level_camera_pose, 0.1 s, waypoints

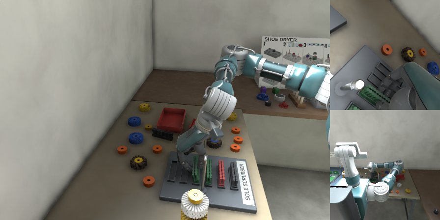R 94 481 568, 25 97 2, -96 24 11, 11, tips 14 31 124, 24 57 125, 7 56 126, -10 43 56, -22 42 51. Base. Camera 538, 0 45 89, 100 -1 0
R524620392525597502404524511011t500500500i500500500m500500500r500500500l500500500 B500500500

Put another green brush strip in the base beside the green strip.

R523621392522598499403522510000t502514495i499495498m499491496r500500501l501500500
